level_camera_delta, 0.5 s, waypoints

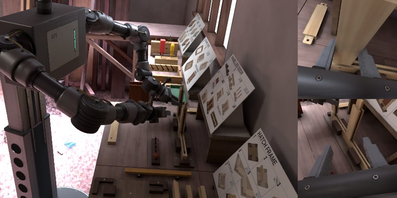R 119 766 1246, 49 46 74, 87 -37 -34, 56. L 241 884 1571, 87 50 -1, -1 0 -100, 41. Base. Camera 1015, 3 49 87, 100 -7 0

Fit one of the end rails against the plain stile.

R500501499500500500500 L500514500501500500490 B500500500
